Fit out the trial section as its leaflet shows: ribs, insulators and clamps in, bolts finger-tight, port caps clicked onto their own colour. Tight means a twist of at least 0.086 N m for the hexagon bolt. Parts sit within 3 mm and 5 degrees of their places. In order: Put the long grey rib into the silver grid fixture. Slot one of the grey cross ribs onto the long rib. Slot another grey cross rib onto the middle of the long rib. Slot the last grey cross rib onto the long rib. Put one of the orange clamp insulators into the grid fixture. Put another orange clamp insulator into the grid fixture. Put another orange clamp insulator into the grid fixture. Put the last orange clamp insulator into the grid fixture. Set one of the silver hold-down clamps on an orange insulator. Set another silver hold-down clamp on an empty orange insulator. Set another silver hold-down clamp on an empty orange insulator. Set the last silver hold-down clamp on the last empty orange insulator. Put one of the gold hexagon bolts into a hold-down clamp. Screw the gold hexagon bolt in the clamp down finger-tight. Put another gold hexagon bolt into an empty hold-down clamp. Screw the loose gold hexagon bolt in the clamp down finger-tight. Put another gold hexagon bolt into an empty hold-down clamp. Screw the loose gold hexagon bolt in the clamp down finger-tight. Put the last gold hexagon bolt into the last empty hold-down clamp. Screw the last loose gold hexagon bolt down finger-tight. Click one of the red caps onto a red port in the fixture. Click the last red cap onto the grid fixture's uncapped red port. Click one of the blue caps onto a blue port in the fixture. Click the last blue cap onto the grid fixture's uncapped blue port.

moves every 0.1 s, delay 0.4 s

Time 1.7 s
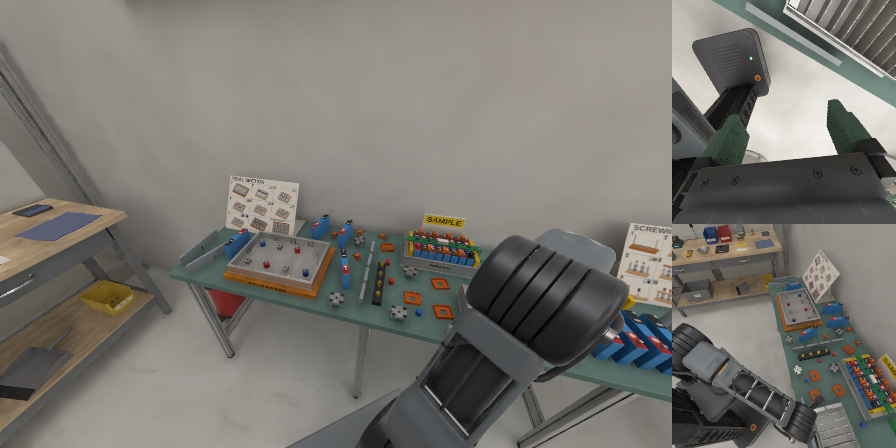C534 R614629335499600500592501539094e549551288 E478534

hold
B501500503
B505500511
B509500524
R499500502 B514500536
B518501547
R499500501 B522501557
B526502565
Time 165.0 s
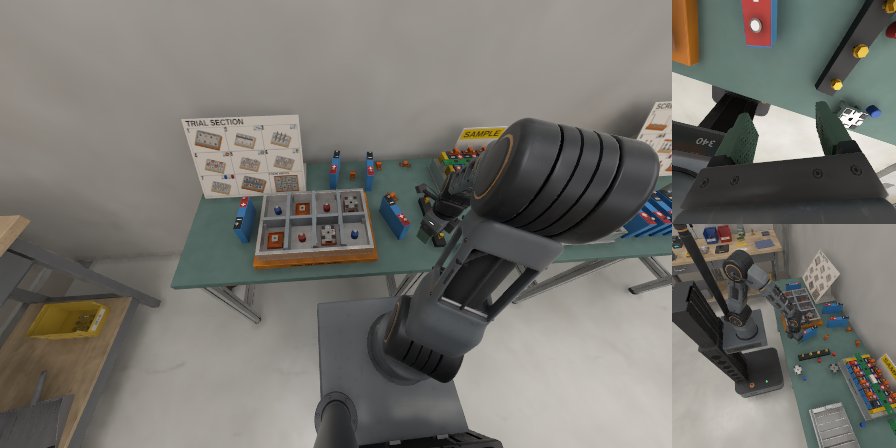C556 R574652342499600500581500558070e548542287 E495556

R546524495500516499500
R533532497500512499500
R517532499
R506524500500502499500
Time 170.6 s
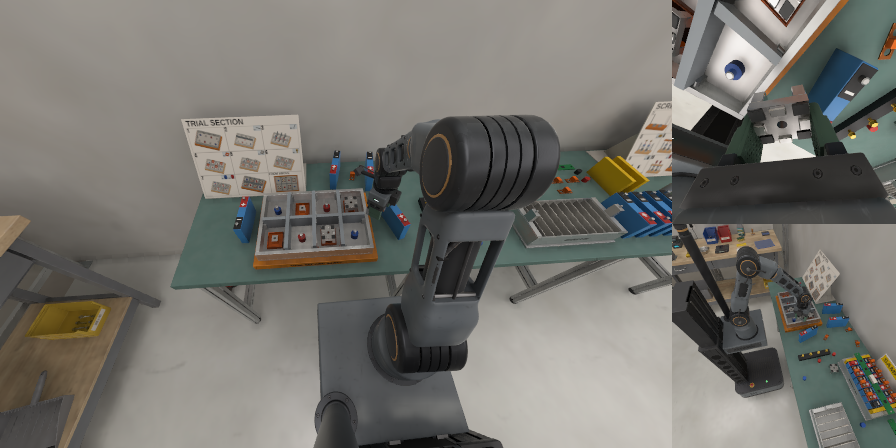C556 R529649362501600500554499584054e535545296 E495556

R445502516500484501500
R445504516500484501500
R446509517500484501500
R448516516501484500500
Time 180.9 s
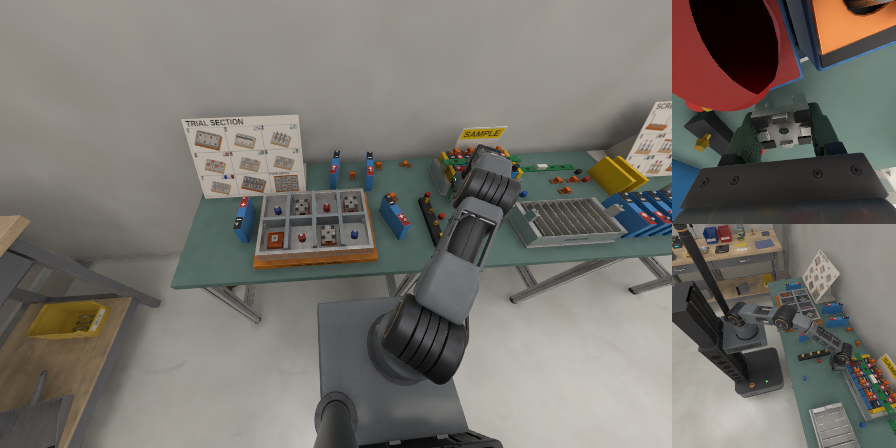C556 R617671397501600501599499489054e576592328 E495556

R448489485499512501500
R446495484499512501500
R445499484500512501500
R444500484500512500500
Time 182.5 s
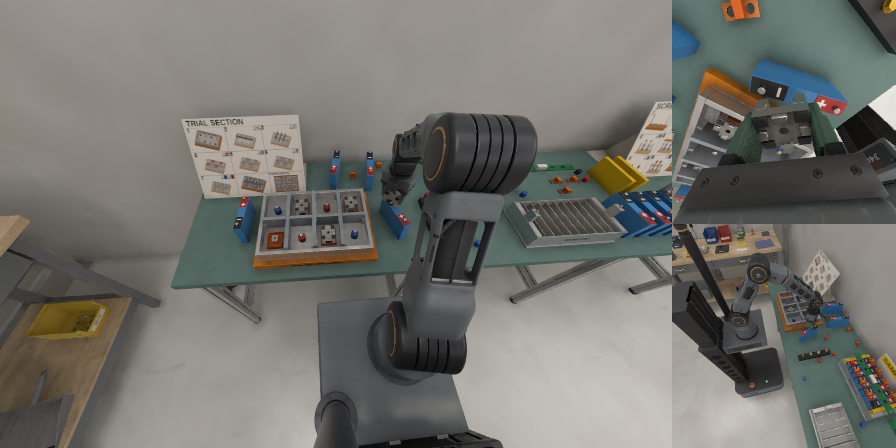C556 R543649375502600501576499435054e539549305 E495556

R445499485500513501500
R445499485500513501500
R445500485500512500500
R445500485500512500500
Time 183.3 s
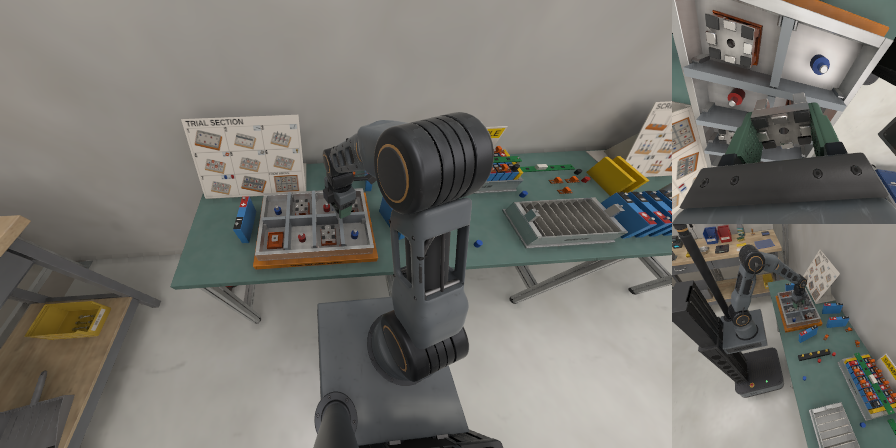C556 R497649361502600500548499412054e523547299 E495556

R444501485500512501500
R446504486500512500500
R449513487500511500500
R455523488500510501500
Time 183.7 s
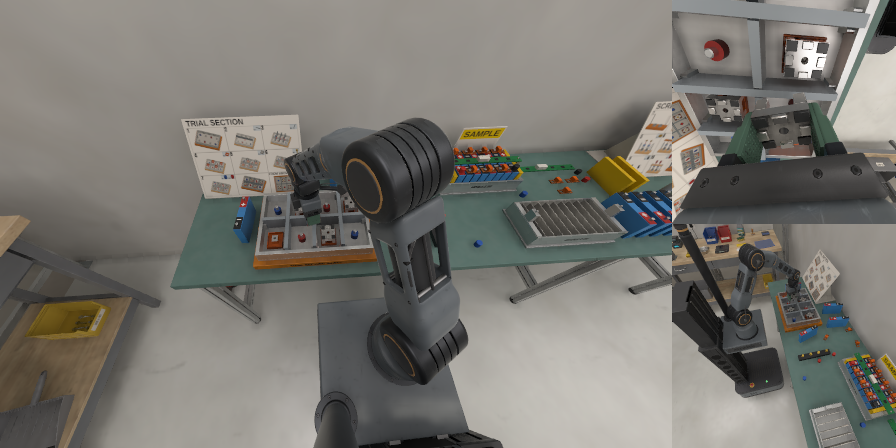C556 R475649354502600499531498405054e514549298 E495556

R472529493500507501500
R488530497
R497525500
R499519500
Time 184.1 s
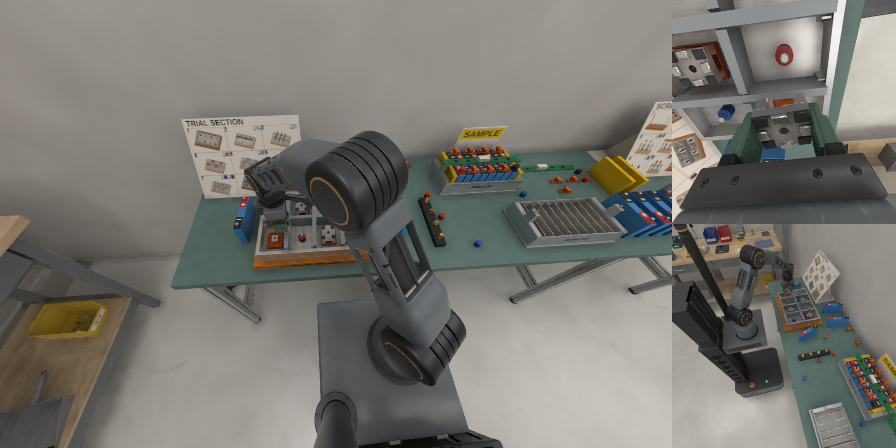C556 R452651347502600499514499401054e502555299 E495556

R500510500
hold
hold
hold
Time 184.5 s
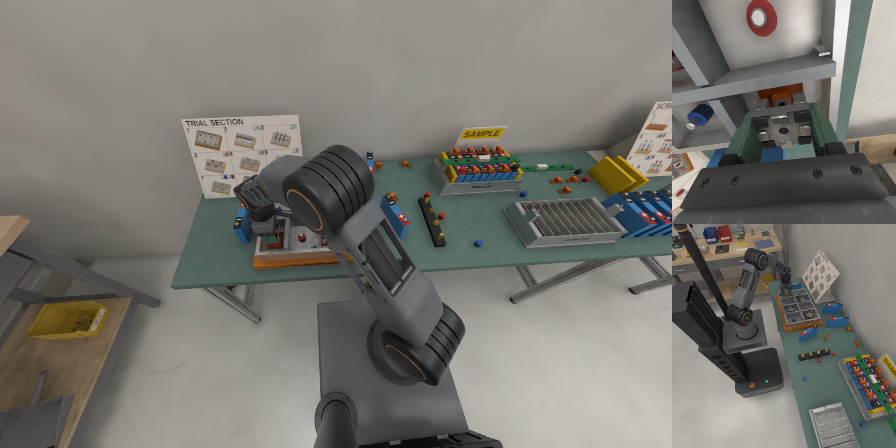C556 R445663345502600499508499400054e495562302 E495556

R501501501
R501502502499500500500
R501504502
R500505501
R500506500
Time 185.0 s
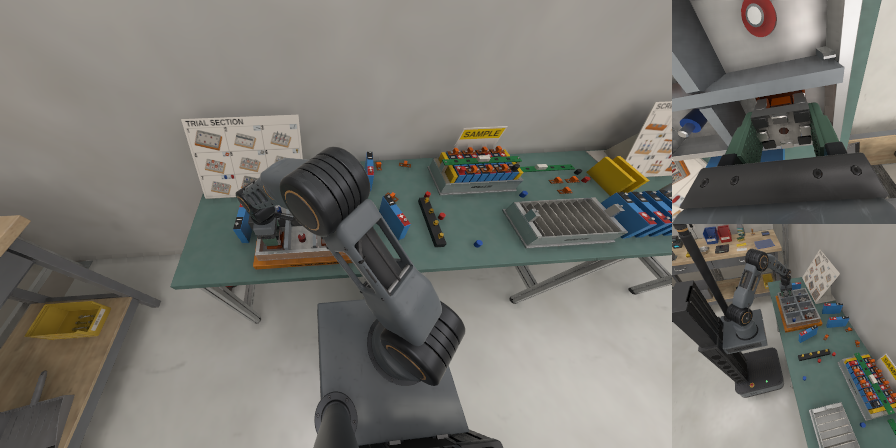C556 R445666345502600499508499400054e494563302 E495556

R500506499
R500506500
R500505500
R500505500
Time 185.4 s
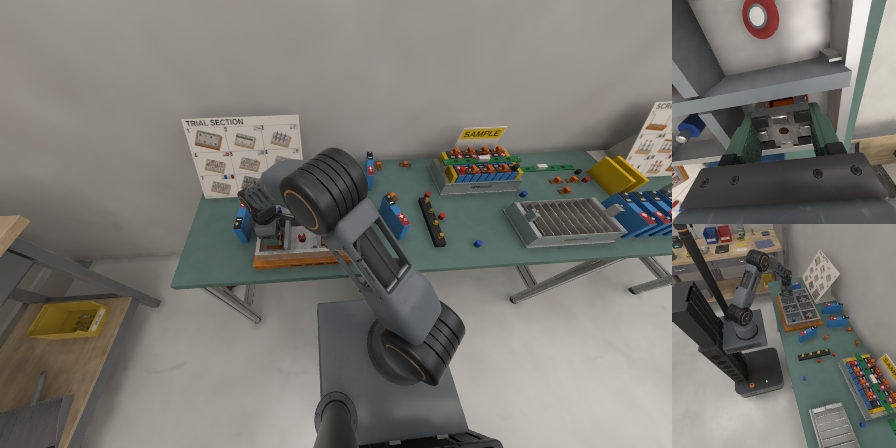C556 R445667346502600498508498400054e494564304 E495556

hold
R500500500
hold
hold
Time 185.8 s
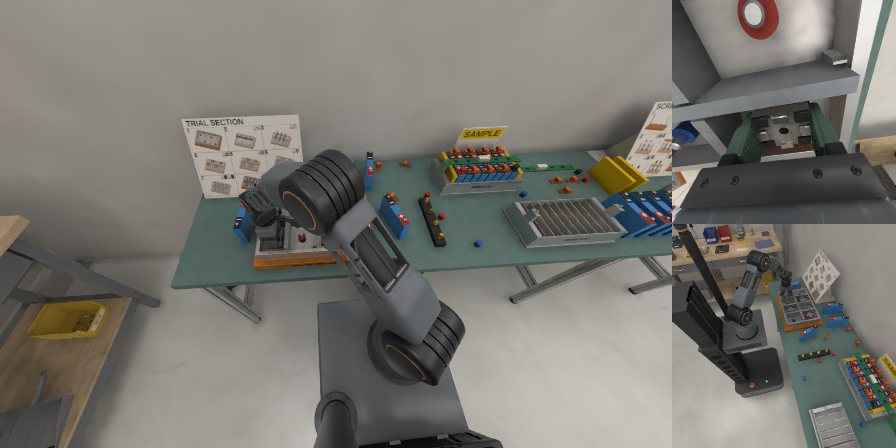C556 R445670346502600498508498400054e493565304 E495556

hold
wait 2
R501500500500500500510
R501500499500500500508
hold
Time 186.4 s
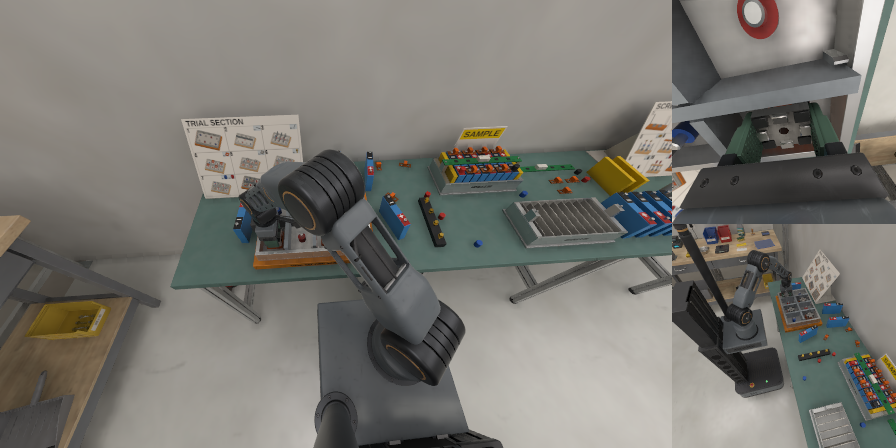C556 R445670346502600498508498400054e493565304 E495556

R500500500
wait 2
R500499500
R501490500
R503479500500499500500
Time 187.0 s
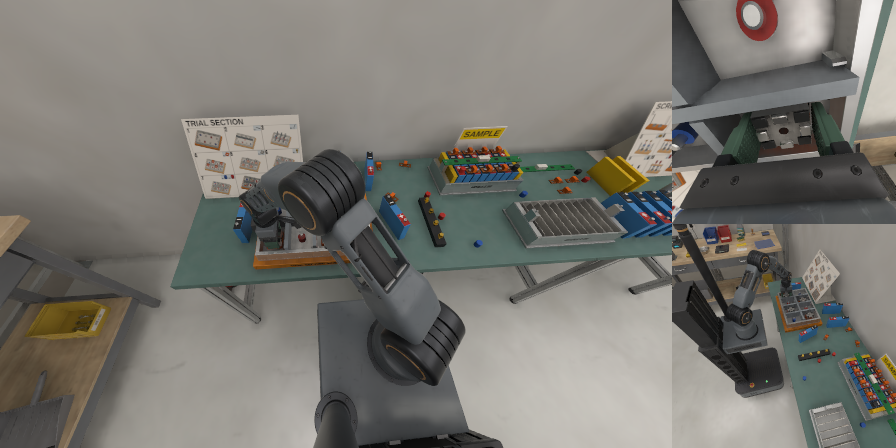C556 R445670346502600498508498400062e493565304 E495556

R513469503500493500500
R525464506500486500468
R538469510500480500500
R548479511500475500500
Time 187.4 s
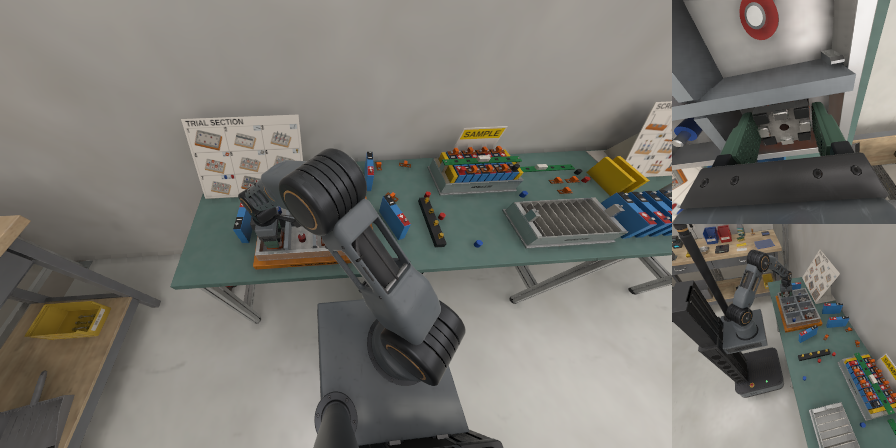C556 R445667346502600498508498400062e494564304 E495556

R553490512500471500500
R555495513500470500500
R555498513500470500500
R556500513501470500500
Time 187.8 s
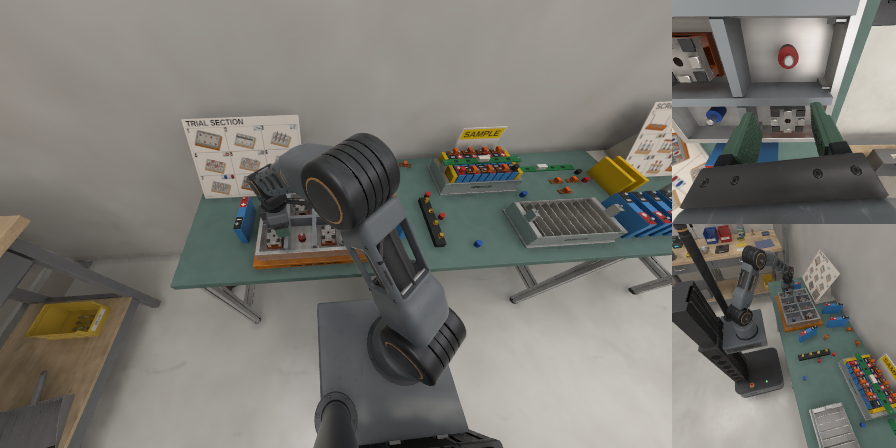C556 R457654349502600499531498405055e502556300 E495556

R556501513501470499500
R556500513500470499500
R555500513500469499500
R556501513500469499500
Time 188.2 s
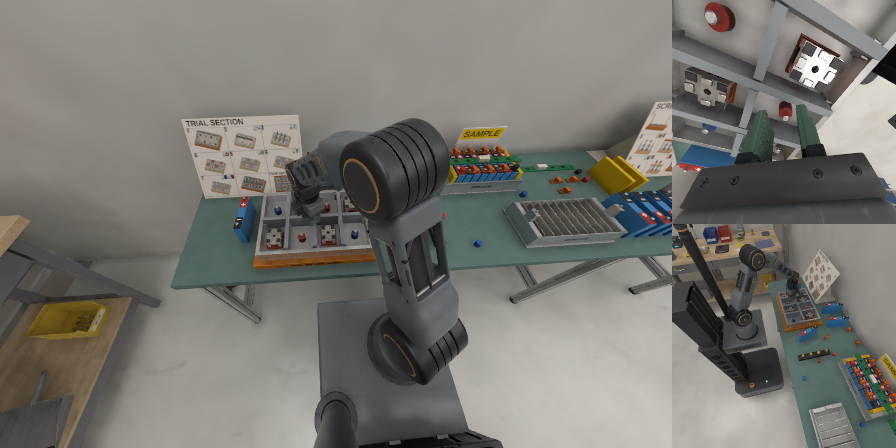C556 R480652354501600499568499427030e514550299 E495556

R556500513500470499500
R556500513500470499500
R556500513500470500500
R556501514500470500500
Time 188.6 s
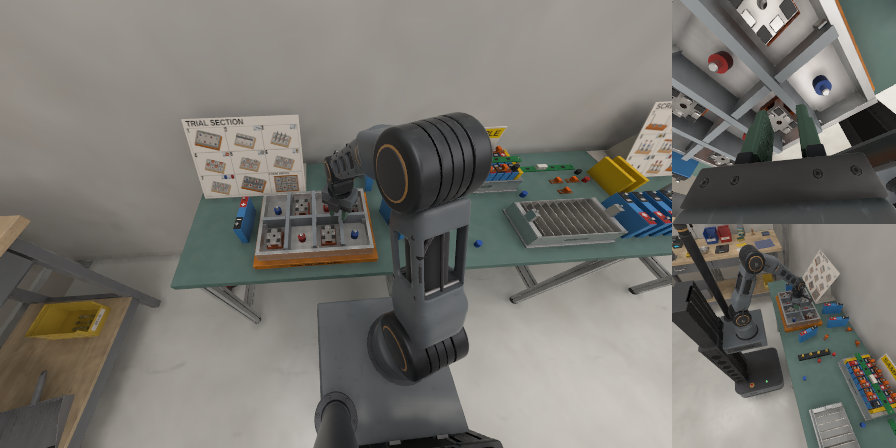C556 R503652360501600500593499463030e524547299 E495556

R556501514500470499500
R555501513500469499500
R556500513500469499500
R556500514500470499500
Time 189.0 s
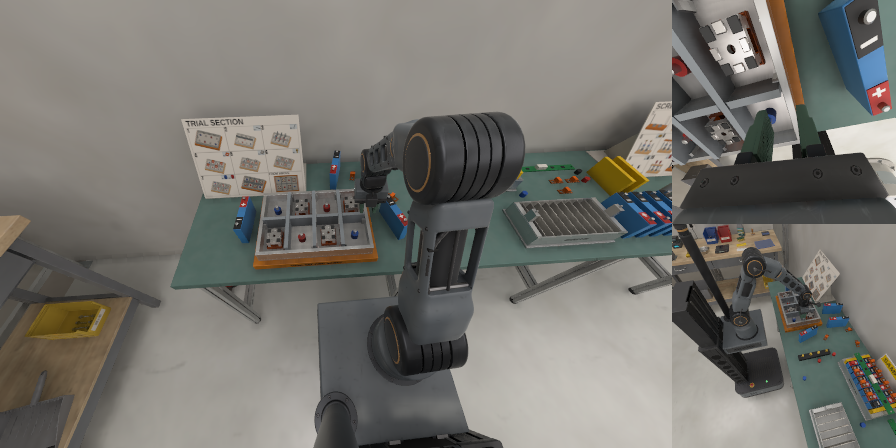C556 R526652366500600500600500505030e532547301 E495556

R556500514500470499500
R556502513500470499500
R556504513500470499500
R555508513500470500500
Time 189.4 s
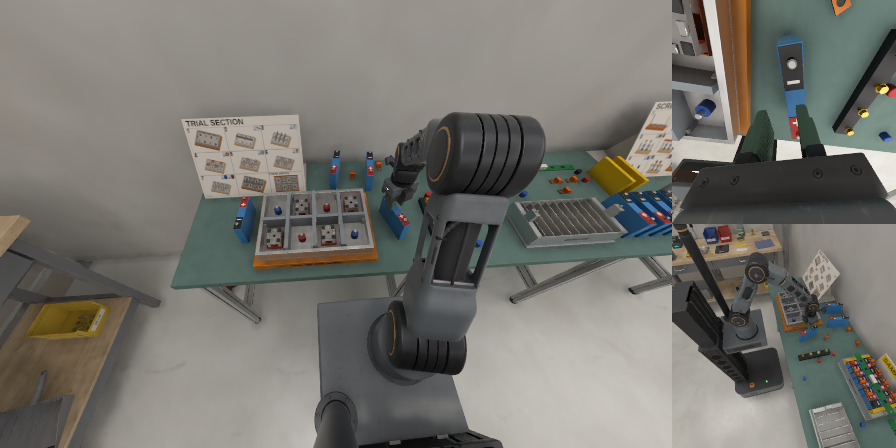C556 R549652371500600500588500548030e541549304 E495556

R550516512500473500500
R544525511500477499500
R529527507500485499500
R514525504500492499500
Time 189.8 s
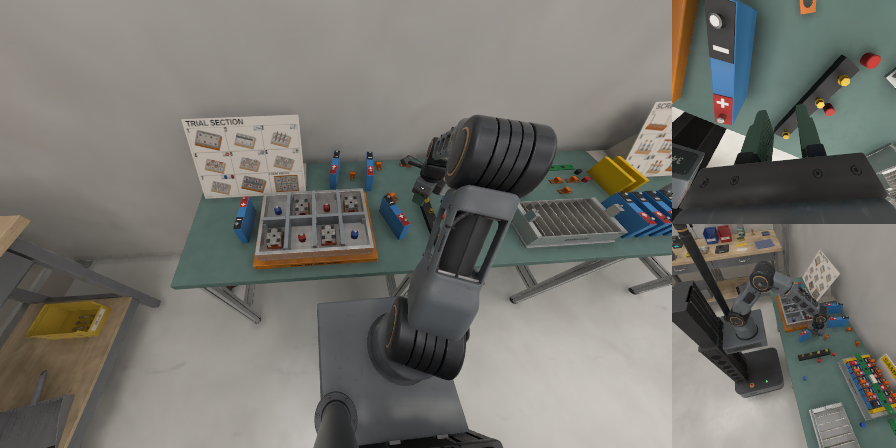C556 R572653377500600500559500581030e550554309 E495556

R504515502
R501506501
hold
hold
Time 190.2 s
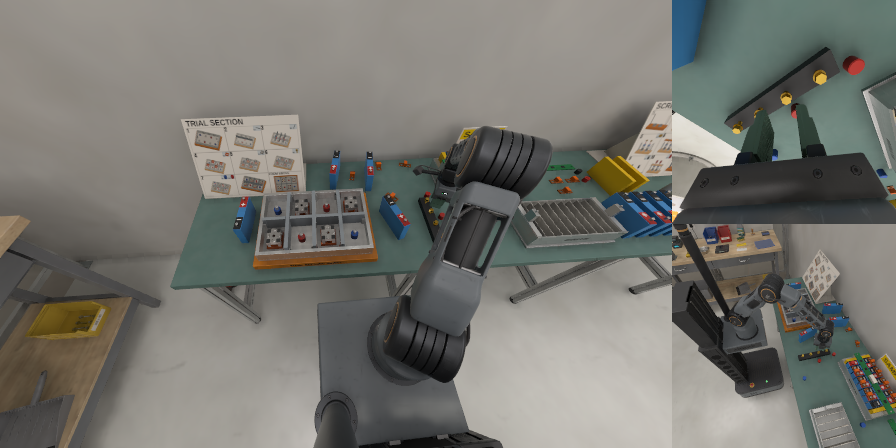C556 R587663380499600500534501594030e560562316 E495556

R499504500500504500500
R499509500500508500500
R499515500500508500500
R500518500500505500500
R500516500
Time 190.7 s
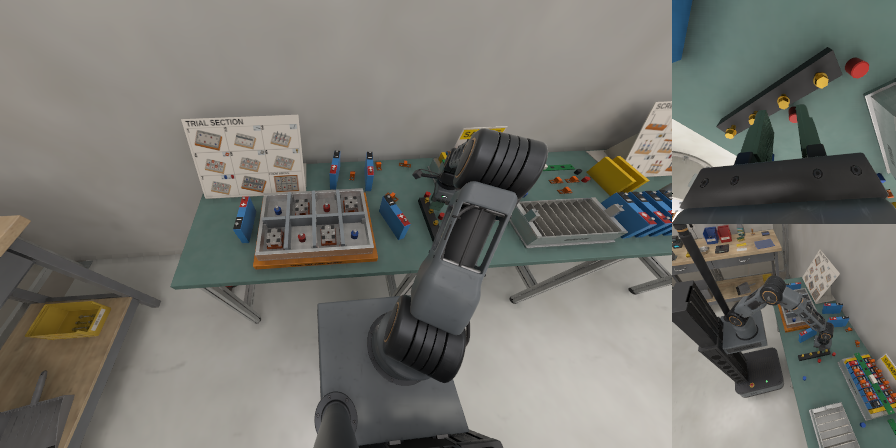C556 R588665381500600500533500594030e561564318 E495556

R500512500
R500507500501500500500
hold
hold
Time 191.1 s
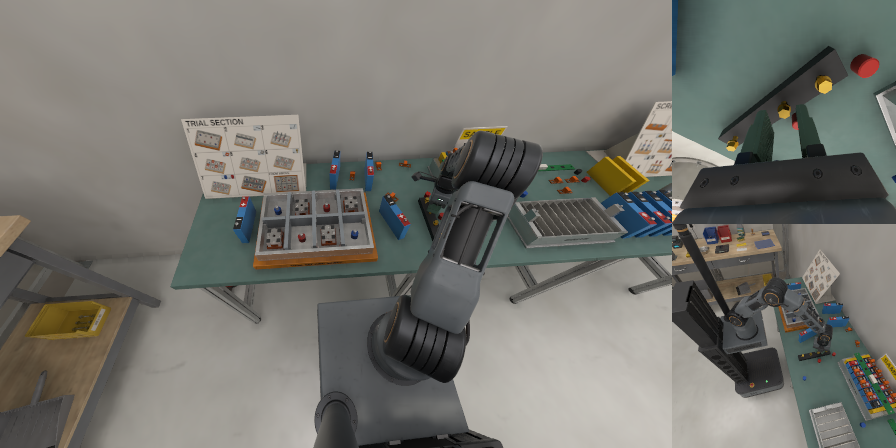C556 R588671381500600500542500591030e562567320 E495556

R500499500500500500470
hold
R500500500
hold
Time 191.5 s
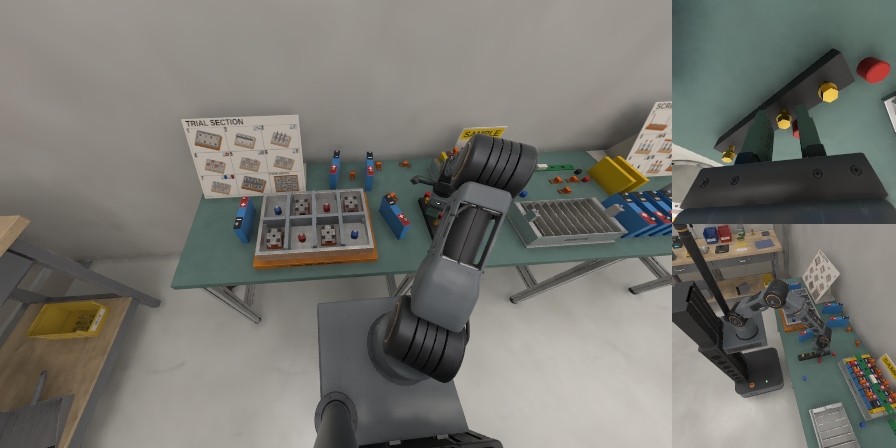C556 R588674381500600500542500591030e562569321 E495556

hold
hold
hold
hold
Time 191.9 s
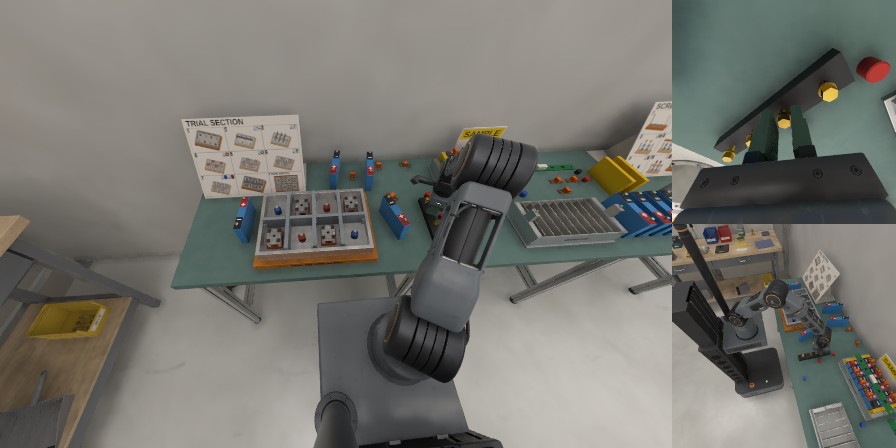C556 R588674381500600500542500591014e562569321 E495556

R500490500
R500479500
R500464500
R497456500
R488453500500496500500
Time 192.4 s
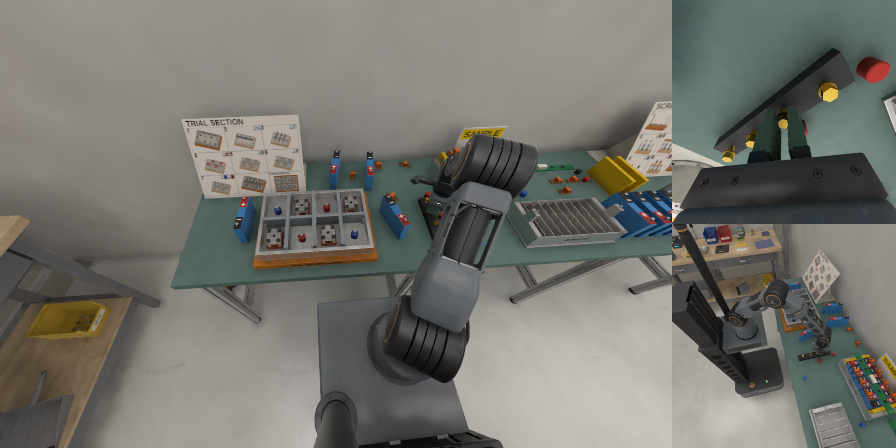C556 R588674381500600500542500591012e562569321 E495556

R477456500499491500500
R464465501499486500500
R455476502500482500500
R449487503500480501500
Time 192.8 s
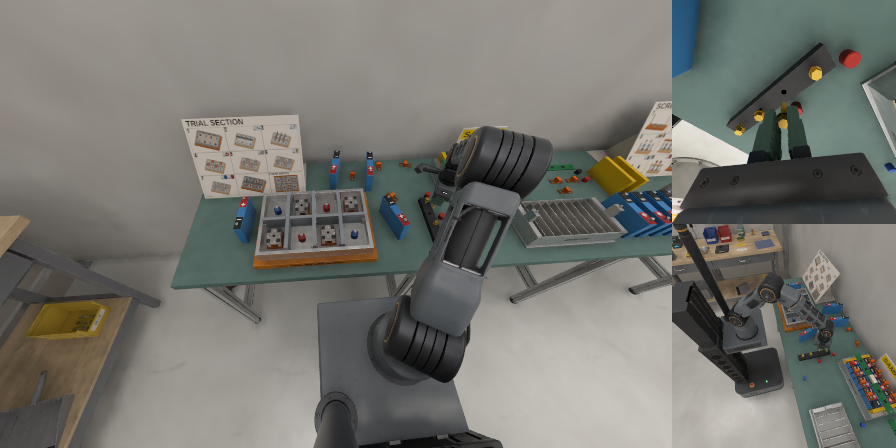C556 R587658381500600501542499591012e560562316 E495556

R447493503499479501500
R447497502499479500500
R446498502500479500500
R446500502500479501500
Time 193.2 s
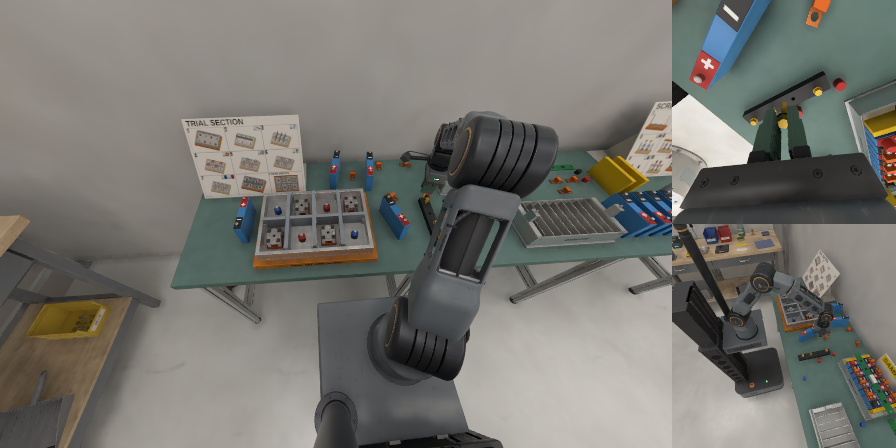C556 R571645381500600501521499598012e552554310 E495556

R446501503500479501500
R447502503500479501500
R447503502500480500500
R448508502500480500500
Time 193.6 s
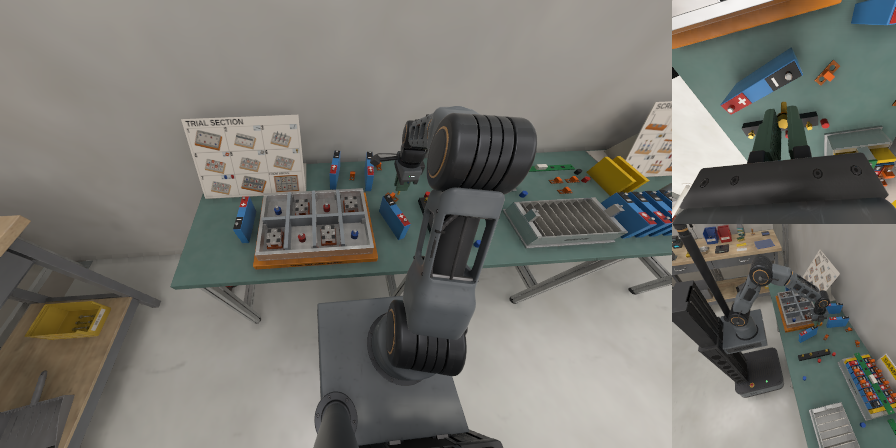C556 R548644382500600500490500600012e543552308 E495556

R451512502500481501500
R463516502500485501500
R475518501500490500500
R486517501500495500500
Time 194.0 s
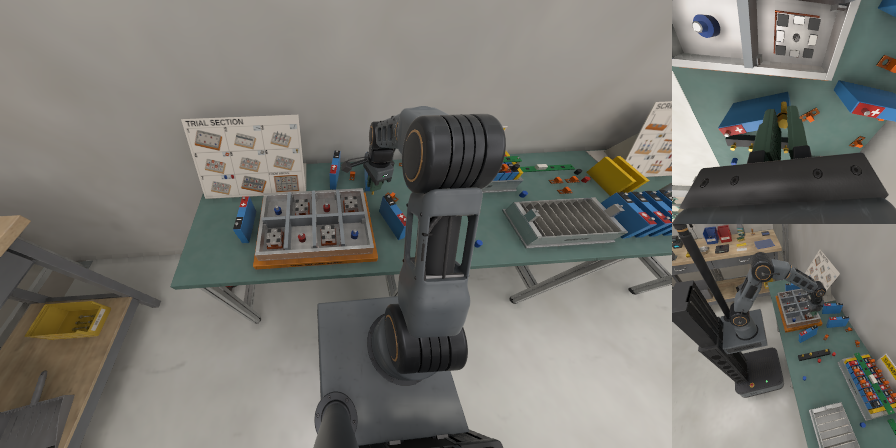C556 R526645382500600500461500592012e534552309 E495556

R493515500500498501500
R498509500501499501500
hold
hold
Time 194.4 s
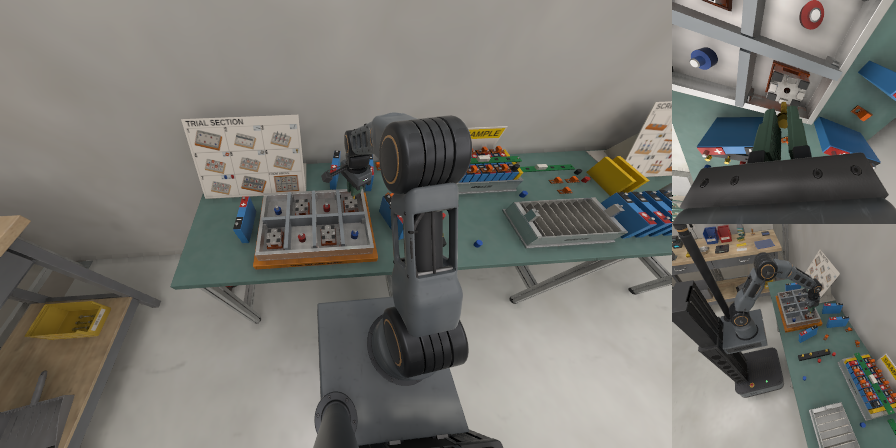C556 R512652383500600499444501583012e527555313 E495556

hold
hold
R501501501
R501502502499500500500
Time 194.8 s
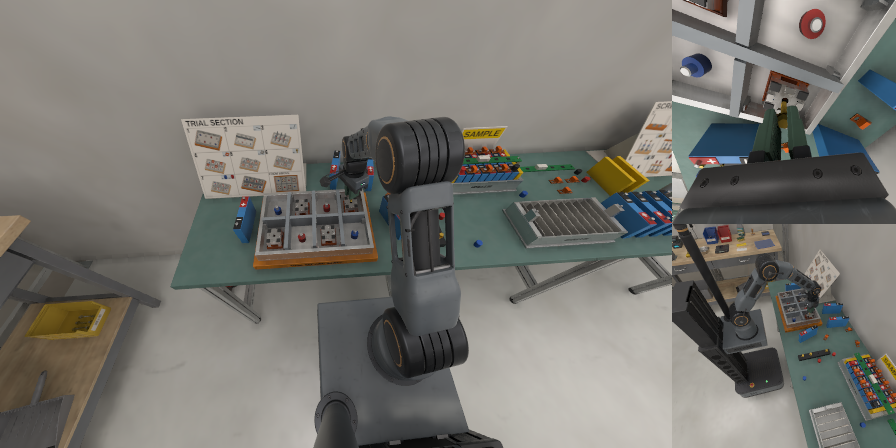C556 R511655383499600500443500582012e526557314 E495556

R501504502
R500505501
R500506499
R500506499
R500506500
R500506500
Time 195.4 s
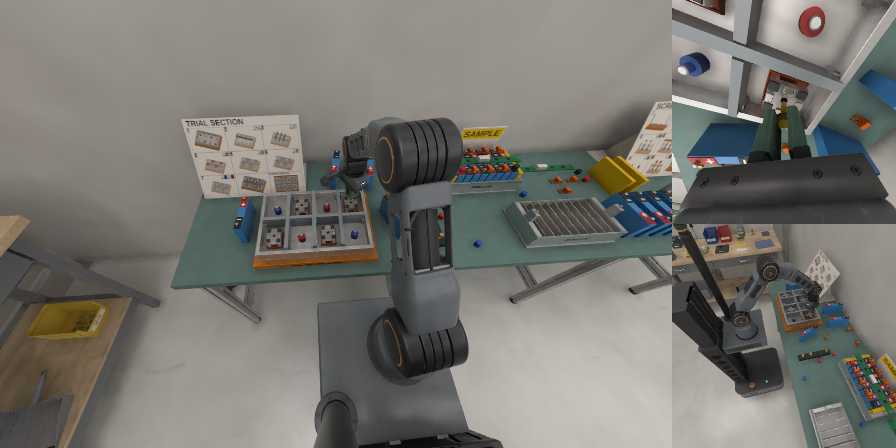C556 R511656383499600499443500582012e526558315 E495556

R500506500
R500506500
R500505500
R500505500
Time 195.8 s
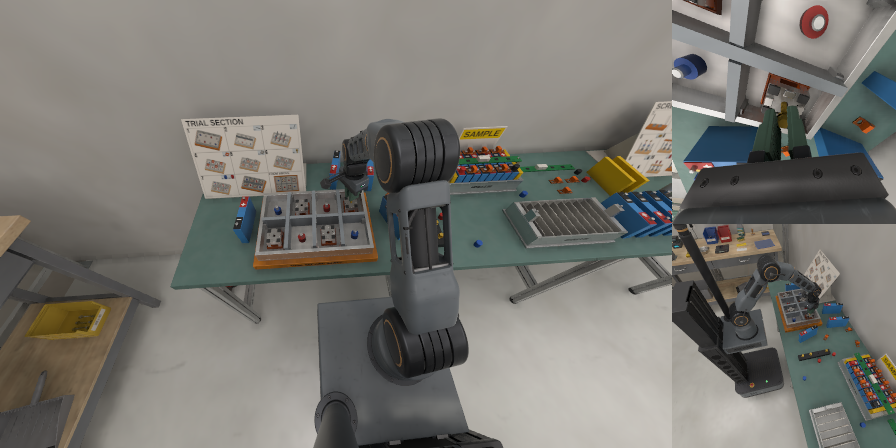C556 R511658383499600499443500582012e526559316 E495556

R500506500
R500506500
R500506500
R500504500
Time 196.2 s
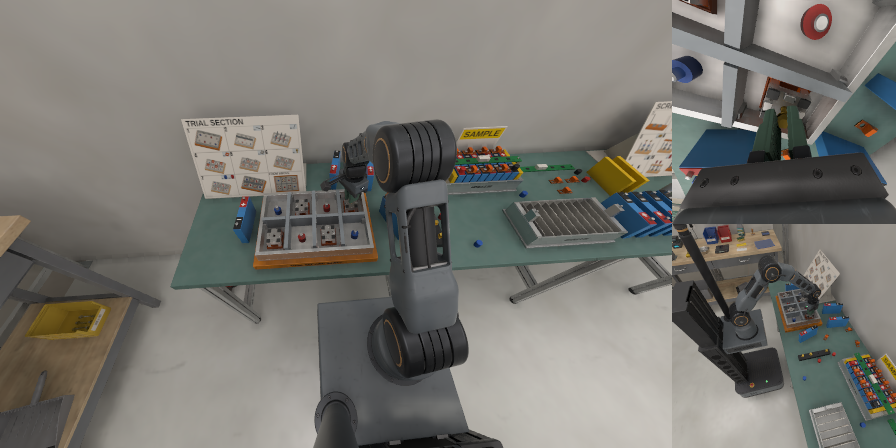C556 R511661383499600499443500582012e526560317 E495556

hold
hold
R500502501500508500500
R500502501500518500500
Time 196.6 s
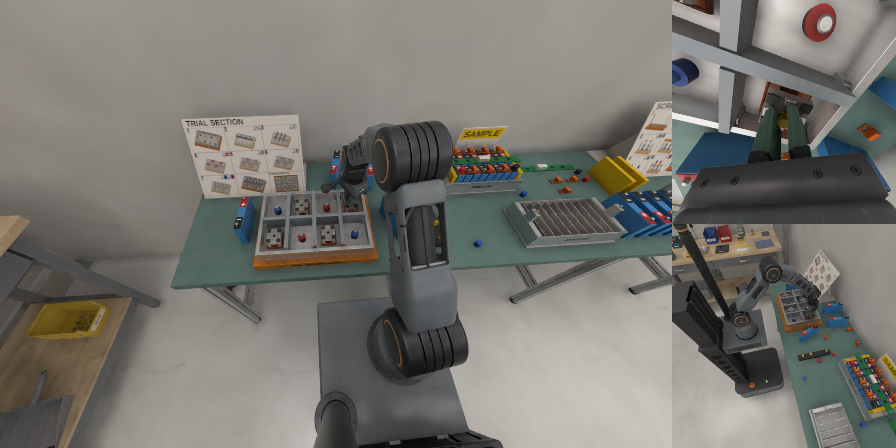C556 R511663383499600499443501582012e526561319 E495556

R500502501500534500500
R500502501500549500500
R500502501500557500500
R500502501500558500500
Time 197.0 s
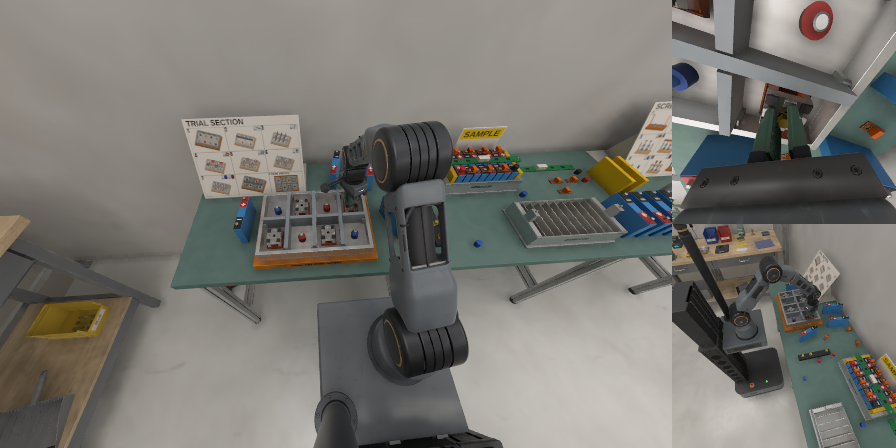C556 R511663383499600499449501586012e526561319 E495556

R500502501500558500500
R500502501500558500500
R500502501500558500500
R500502501499558500500
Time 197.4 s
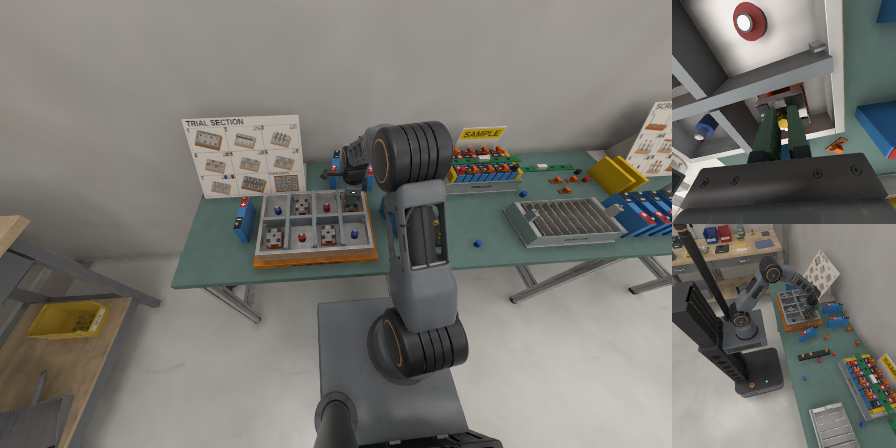C556 R511663383499600499516501599012e526561319 E495556

R500502501499559500500
R501502501500558500500
R501502501500558500500
R501502501500558500500
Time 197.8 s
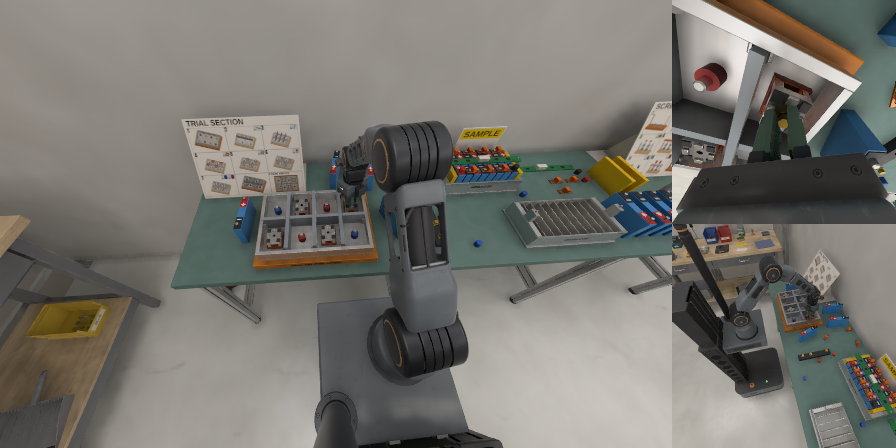C556 R511663383500600500584500555012e526561319 E495556

R501502501500559500500
R501501501500559500500
R501501501500558500500
R501501501500558500500
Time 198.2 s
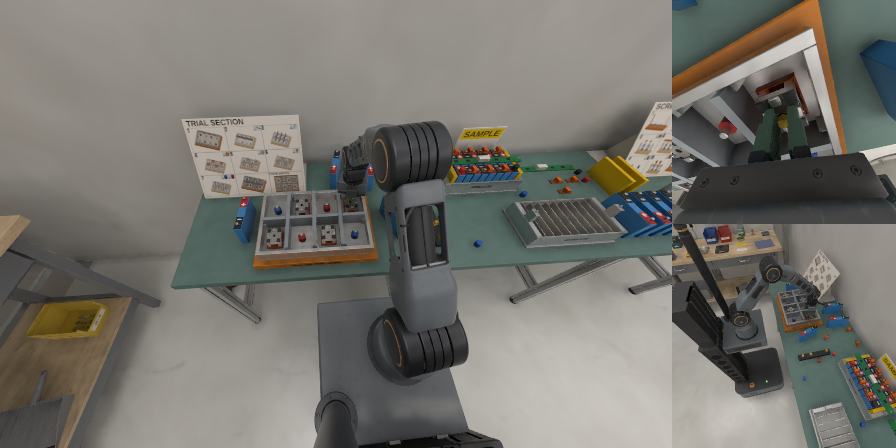C556 R511663383500600499597500475012e526561319 E495556

R501501501500559500500
R501501501500558500500
R501501501500558500500
R501501501500558500500
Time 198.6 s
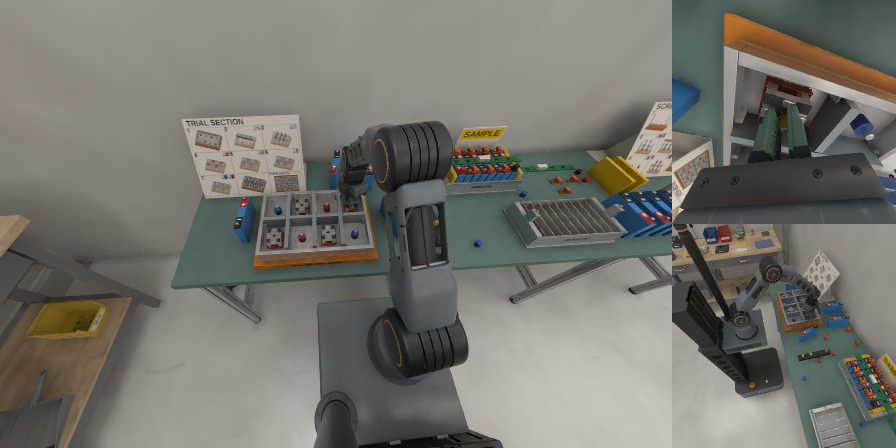C556 R511664383500600499546500411012e526561319 E495556

R501501501500558500500
R501501501500556500500
R501501501500543500500
R501501500500527500500
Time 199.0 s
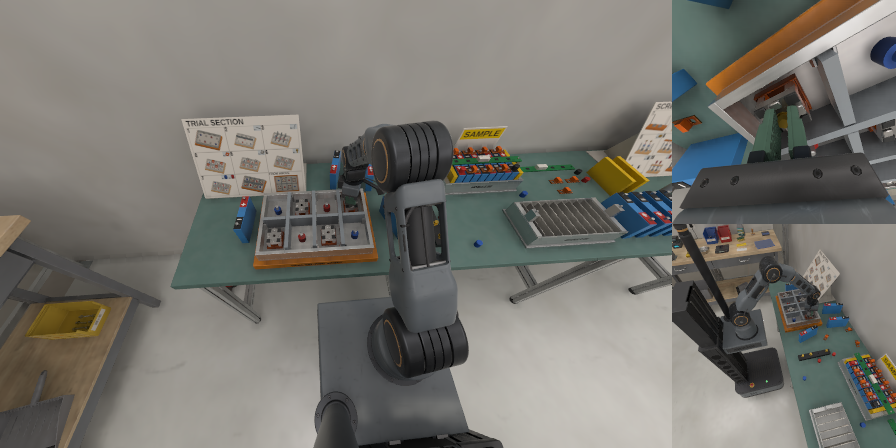C556 R511664383500600500465500406012e526561319 E495556

R501501500500513500500
R501501500500505500500
hold
hold
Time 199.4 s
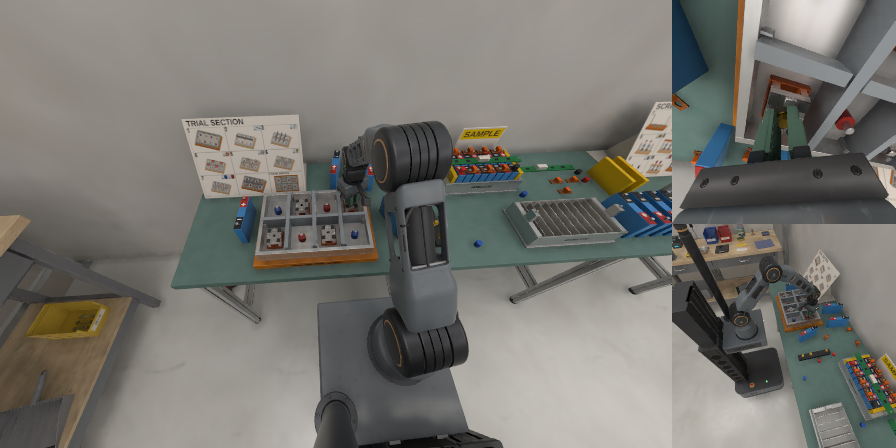C556 R511664383500600500413500450012e526561319 E495556

R500500500
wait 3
R500500500500500500510
hold
hold
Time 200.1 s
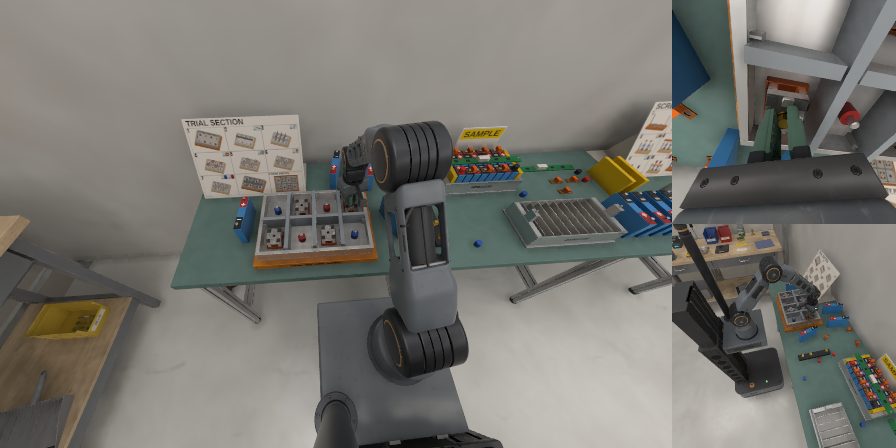C556 R511664383500600500410500456012e526561318 E495556

hold
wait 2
R500500500500497500500
R501499500500490500500
R501498501500482500500
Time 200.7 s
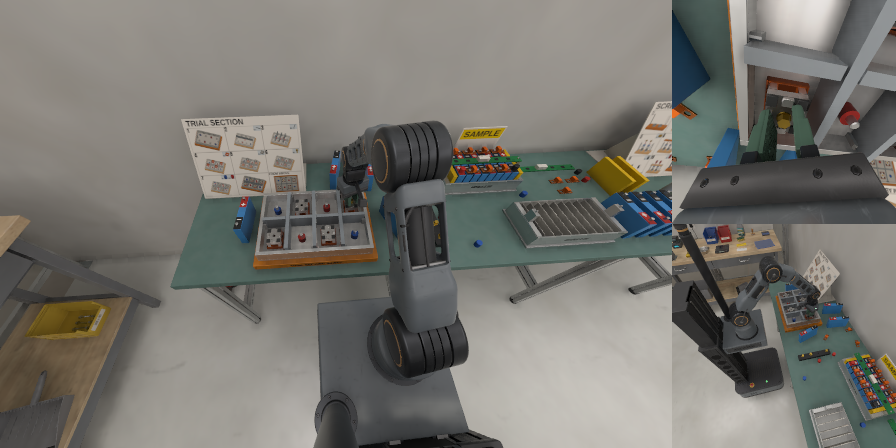C556 R511664383500600500410500456022e526561318 E495556

R501498501500474500500
R500499500500465500500
R500500500500454500500
R500500500500446500500
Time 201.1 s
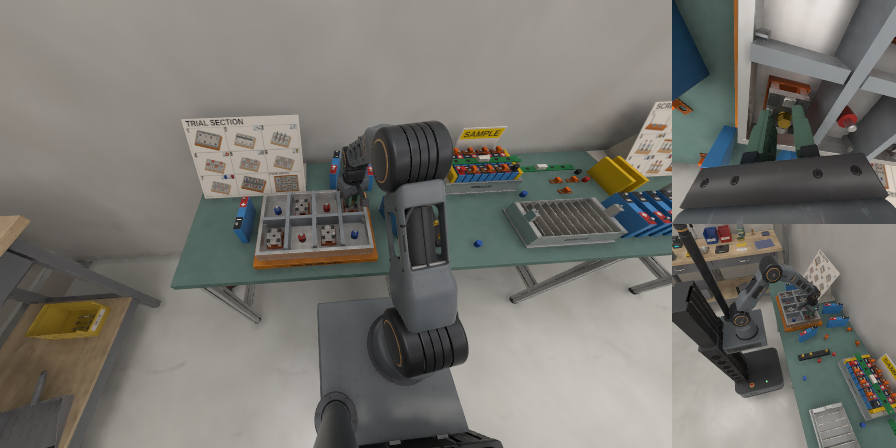C556 R511663383500600500415500448022e526561318 E495556

R500500500500443500500
R500500500500442500500
R500500500500442500500
R500500500500443500500
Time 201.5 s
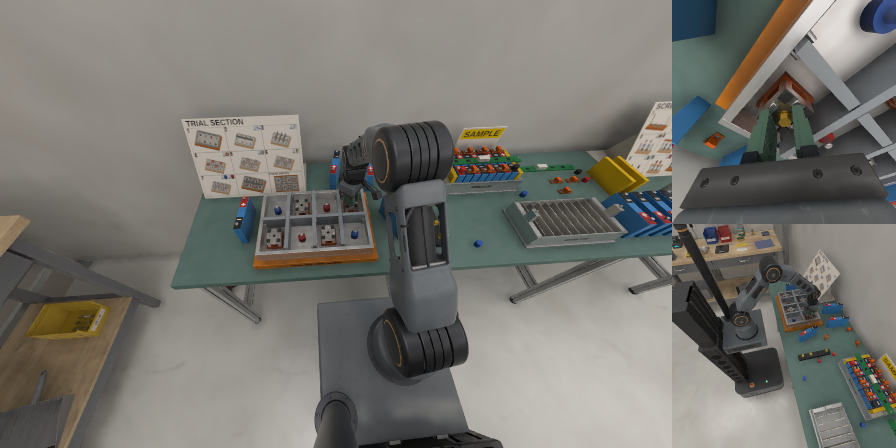C556 R511663383500600500456500410022e526560318 E495556

R500500500500443500500
R500500500500442500500
R500500500500442500500
R500500500500443500500
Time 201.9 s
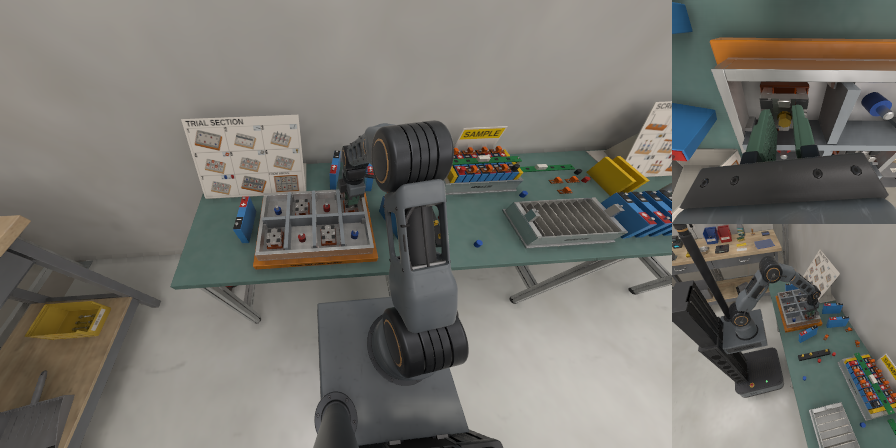C556 R511663383500600499537500407022e526560318 E495556

R500500500500443500500
R500500500500442500500
R500500500500442500500
R500500500500442500500
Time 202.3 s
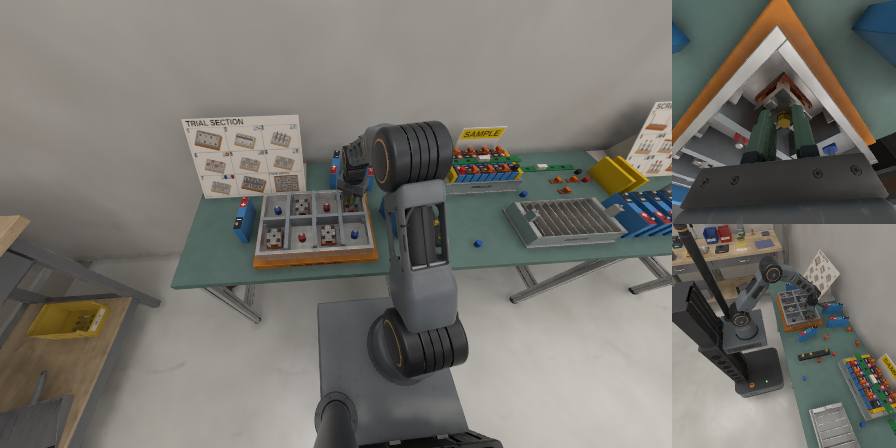C556 R511663383500600499594500465022e526560318 E495556

R500500500500443500500
R500500500500443500500
R500500500500443500500
R500500500501442500500
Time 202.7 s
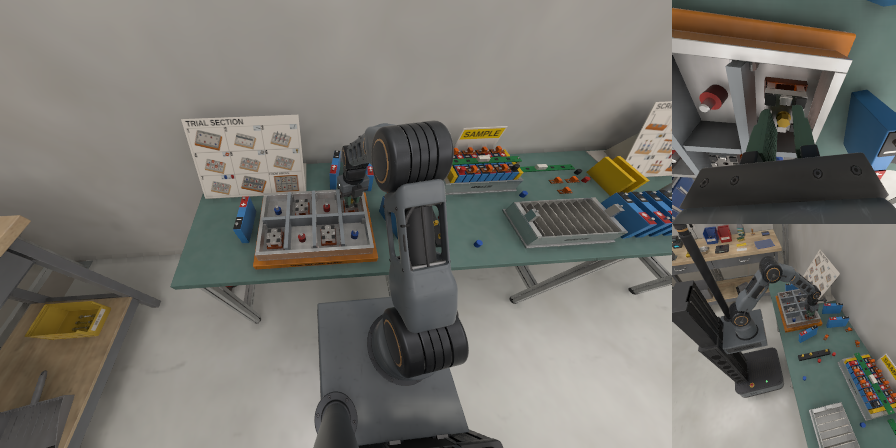C556 R511663383500600499589501546022e526561318 E495556

R500500500501442500500
R500499500500442500500
R500500500500442500500
R500500500500446500500
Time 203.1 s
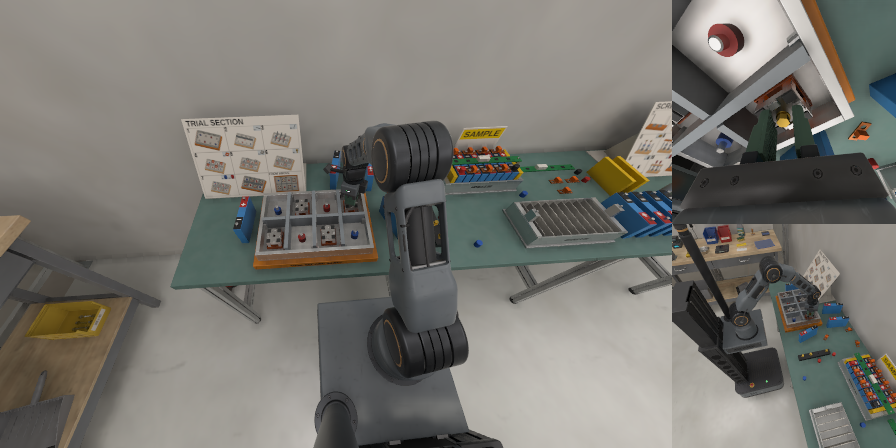C556 R511663383500600499526501597022e526561319 E495556

R501500500500455500500
R500500500500468500500
R500500500500483500500
hold
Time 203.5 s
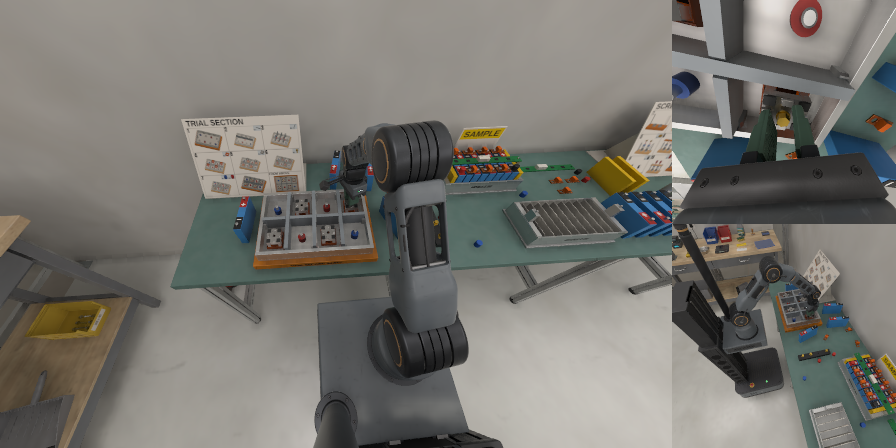C556 R511663383500600499445500583022e526560318 E495556

hold
R500500500500501500478
hold
hold
